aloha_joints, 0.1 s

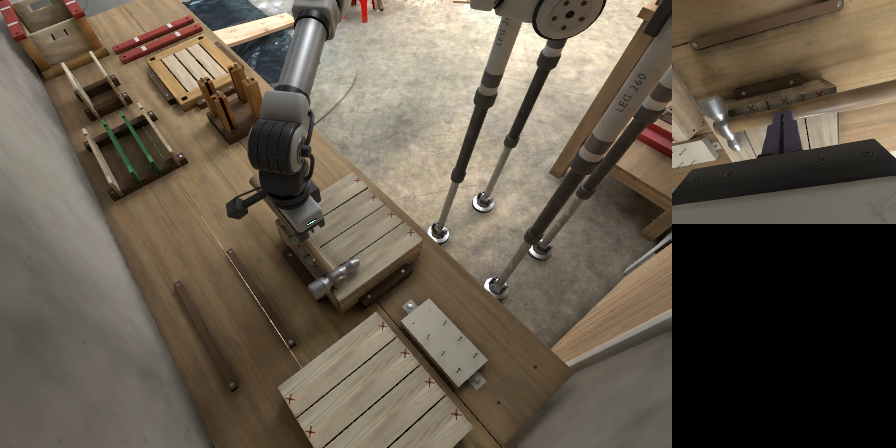R joints 44 104 -105 88 -75 76 40, 806 -21 108, 0 -2 -100, 1 -100 2, 2. Torso joints 652. Base. Camera 932 329 686, -27 -47 -84, -81 59 -7
[0.766, 1.817, -1.838, 1.536, -1.317, 1.334, 0.697, 0.02, 0.652, 0.000, 0.000, 0.000]

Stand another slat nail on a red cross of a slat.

[0.771, 1.814, -1.844, 1.539, -1.324, 1.330, 0.696, 0.00, 0.652, 0.000, 0.000, 0.000]
